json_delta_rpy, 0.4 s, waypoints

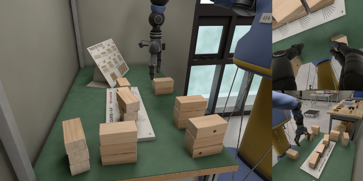R 594 -256 180, 0 0 -100, -55 -83 -1, 85, tips 0 -54 177, 15 53 178, -15 53 178. Base. Camera 961 539 486, -29 -86 -43, -95 32 0

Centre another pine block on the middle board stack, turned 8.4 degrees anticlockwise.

{"arm": {"position": {"x": -105.3, "y": -91.3, "z": -39.4}, "rotation": {"roll": -0.1, "pitch": 0.7, "yaw": 27.0}, "thumb": {"thumb_x": 0.0, "thumb_y": 0.4, "thumb_z": 0.0}, "index": {"index_x": 0.0, "index_y": 0.4, "index_z": 0.0}, "middle": {"middle_x": 0.0, "middle_y": -0.2, "middle_z": 0.0}}}
